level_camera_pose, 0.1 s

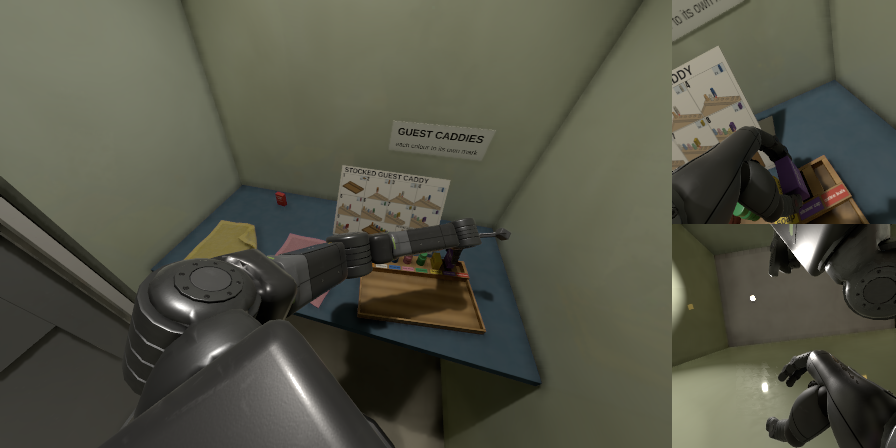R 363 246 -108, 68 -55 48, -54 -82 -17, 50, tips 15 14 124, 24 79 125, 6 80 125, -10 40 66, -22 39 59. L 395 592 495, 22 97 -4, -15 0 -99, 40, tips 15 -14 125, 23 -69 126, 6 -69 125, -10 -43 56, -22 -41 51. Base. Head 48 43. Camera 689, 0 68 74, 100 0 0
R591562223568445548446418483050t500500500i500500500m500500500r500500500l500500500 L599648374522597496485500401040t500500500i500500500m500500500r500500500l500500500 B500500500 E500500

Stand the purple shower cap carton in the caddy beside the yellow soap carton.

Ri500500499 L599649374522597496485500401025t500489499i500505499m500505499r500501500
